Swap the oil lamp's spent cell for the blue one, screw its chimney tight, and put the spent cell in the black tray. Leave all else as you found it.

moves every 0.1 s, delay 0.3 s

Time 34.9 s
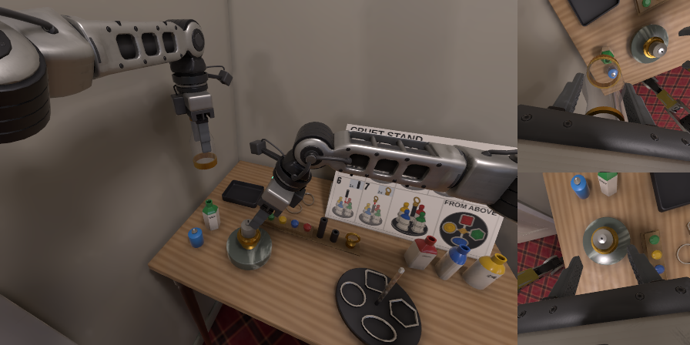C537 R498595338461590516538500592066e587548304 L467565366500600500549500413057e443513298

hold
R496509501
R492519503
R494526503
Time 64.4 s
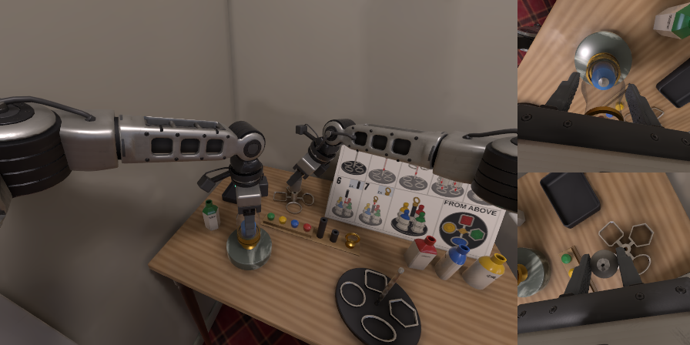C537 R529605381462588529561500579036e587543305 L495603339500600500457500590068e436530301

L500500500500446500500
L500500500500446500500e504494500
L500500500500446500500
L501500500500446500500
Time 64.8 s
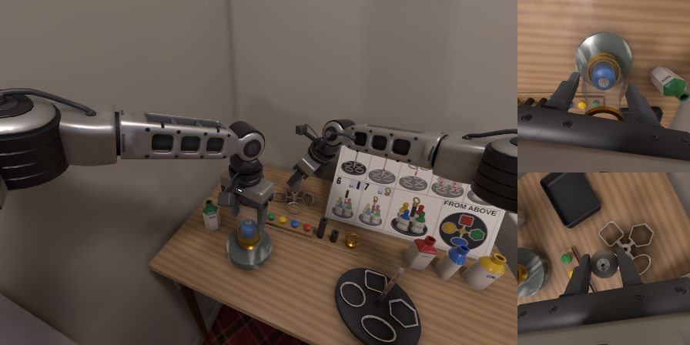C537 R529605381462588529561500579036e587543305 L495603339500600500409500540068e437528301

L500500500500446500500e505493500
L500500501500446500500
L500500500500449500500
L500500500500463500500
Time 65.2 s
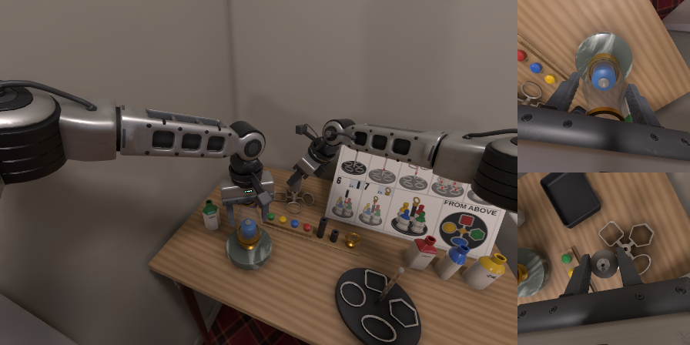C537 R529605381462588529561500579036e587543305 L495603339500600500412500452068e439525301

L500500500500481500460
L500500500500501500460e502498500
L500500500500517500460e501499500
L500500500500533500490
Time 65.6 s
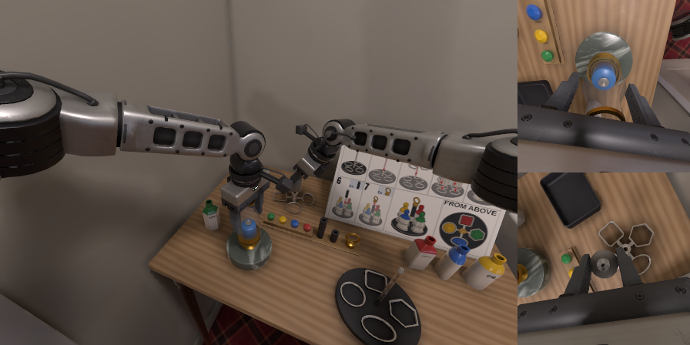C537 R529605381462588529561500579036e587543305 L495603339500600500442500419057e439524301

L500500500500545500490
L500500500500550500490e497507501
L500501500500551500500
L500501500500551500500e499505501
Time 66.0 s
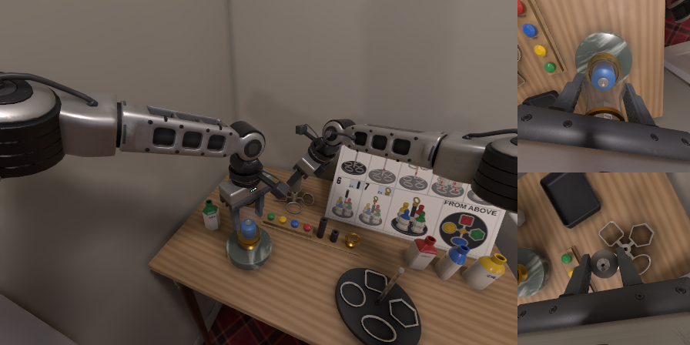C537 R529605381462588529561500579036e587543305 L495603339500600500408500460057e439525301

L500501500500550500500
L500501500500550500500
L500501500500551500500e498504500
L500501500500551500500
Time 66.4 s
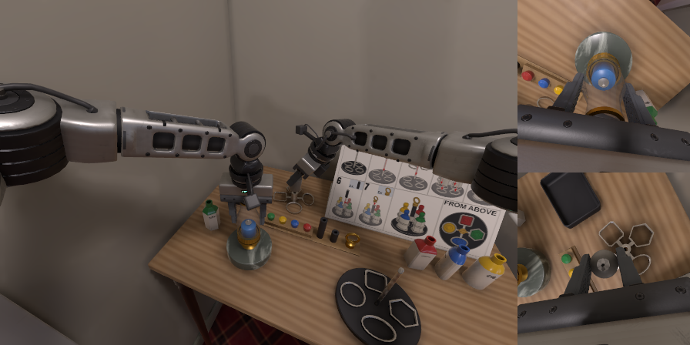C537 R529605381462588529561500579036e587543305 L495604339500600500403500525057e438527301

L500502500500551500500
L500502500500550500500e498504500
L500502500500550500500
L500502500500551500500
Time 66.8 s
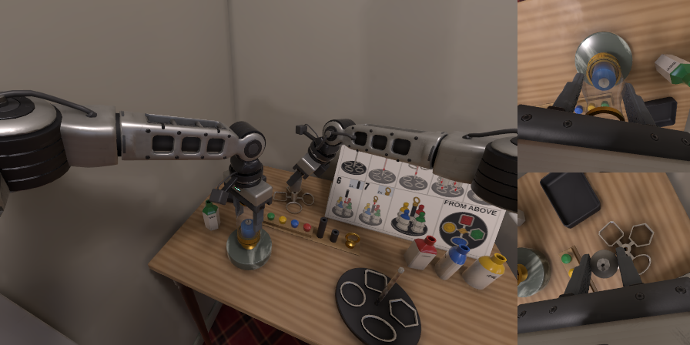C537 R529605381462588529561500579036e587543305 L495604339500600500448500585057e437530301

L500502500500551500500e498505500
L500502500500550500500
L500503500500550500500e501504501
L500503501500551500500
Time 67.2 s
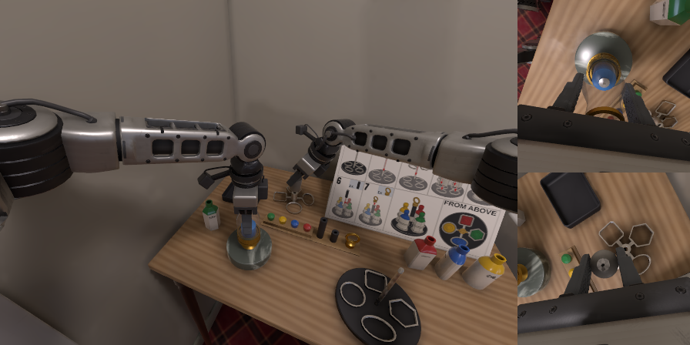C537 R529605381462588529561500579036e587543305 L495604339500600500530500595057e436532301

L500503501500551500500
L500503501500550500500e499504500
L500503501500550500500
L500503501500549500500e500502500
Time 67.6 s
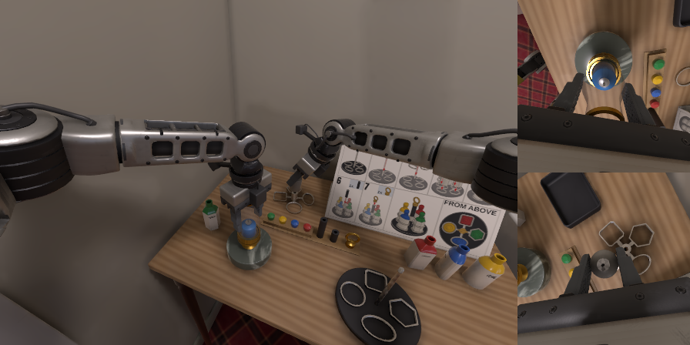C537 R529605382462588529561500579036e587543305 L495604339500600500588500548057e436533302

L500503501500546500500
L500503501500537500500
L500503501500527500500
L500503500500516500500
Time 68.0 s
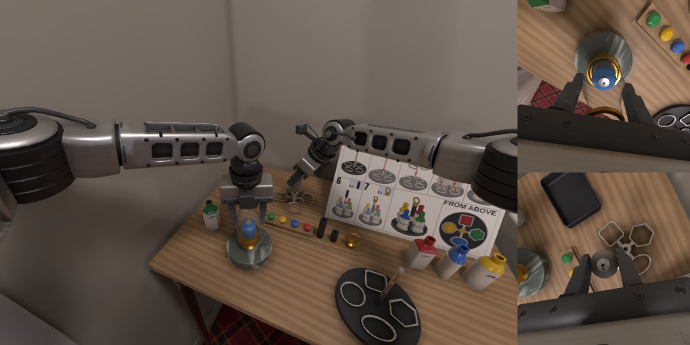C537 R529605382462588529561500579036e587543305 L495604339500600500599500488057e435534302

hold
hold
L500502500
L500501500499502500527
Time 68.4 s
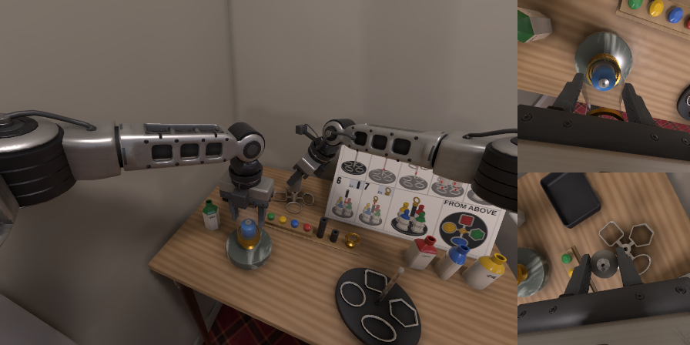C537 R529605381462588529561500579036e587543305 L495604339500600500594500465058e435535302

L500500500
L500499500500501500500
hold
L500497500
L500486500
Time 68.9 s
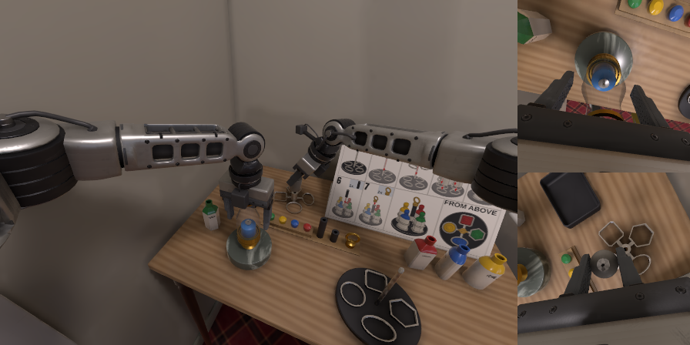C537 R529605381462588529561500579036e587543305 L495604339500600500593500464085e435535301

L500474500e499484499
L500468500e499480498
L500467500
L501466500
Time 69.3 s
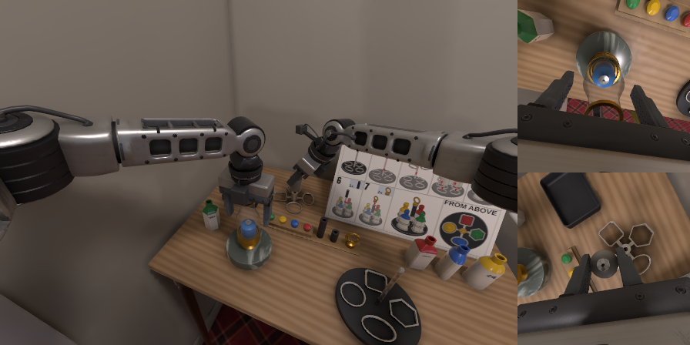C537 R529605381462588529561500579036e587543305 L495596339500600500593500464085e435532301

L501464499
L504458498
L508454497e509476496
L518456494e518476496
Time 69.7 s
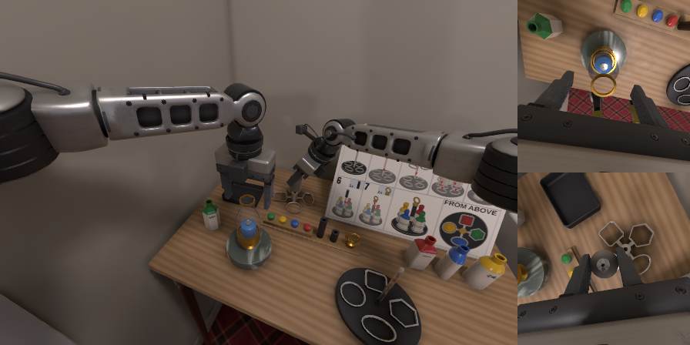C537 R529605381462588529561500579036e587543305 L495583339500600500593500464085e434524300

L527461491e525479496
L536472488
L541483486500501500500
L538493487
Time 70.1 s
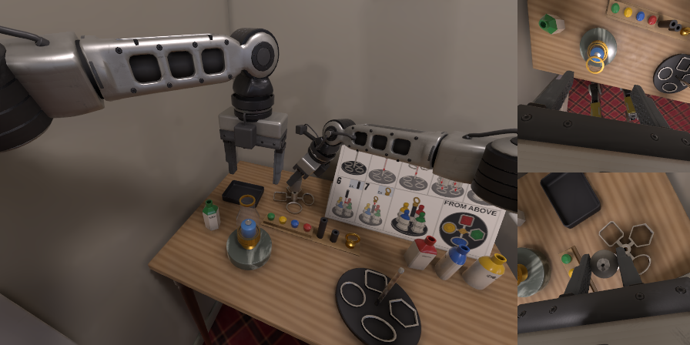C537 R529605381462588529561500579036e587543305 L503564336500600500593500464085e441514298

L530498490
L516500495
L505500498
hold
